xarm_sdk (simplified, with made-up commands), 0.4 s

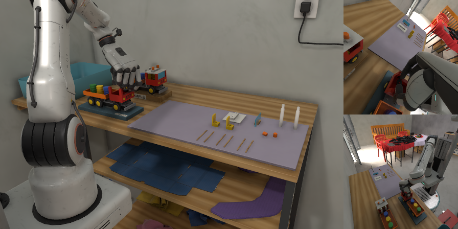R 548 227 102, 0 17 -98, 3 -98 -17, 9, tips 25 44 155, 26 87 156, 9 63 92, -14 60 82, -31 58 74. Base. Camera -258 -545 465, 76 51 -40, 55 -84 -3
arm.set_servo_cartesian([548.0, 227.3, 101.5, -170.0, 0.0, 1.8])
arm.set_gripper_position(58)
arm.move_thumb(25.2, 44.4, 155.3)
arm.move_index(25.6, 87.3, 156.2)
arm.move_middle(9.2, 62.6, 92.4)
arm.move_ring(-14.2, 60.1, 81.7)
arm.move_little(-30.9, 58.1, 74.1)
base.move(0.0, 0.0, 0.0)

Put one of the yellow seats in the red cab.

arm.set_servo_cartesian([548.7, 217.0, 137.6, -170.5, 0.2, 1.9])
arm.set_gripper_position(97)
arm.move_thumb(24.2, 40.4, 154.3)
arm.move_index(24.7, 92.5, 156.1)
arm.move_middle(9.2, 61.9, 103.6)
arm.move_ring(-14.1, 57.5, 92.0)
arm.move_little(-30.2, 56.4, 79.8)
base.move(0.0, -0.2, 0.0)
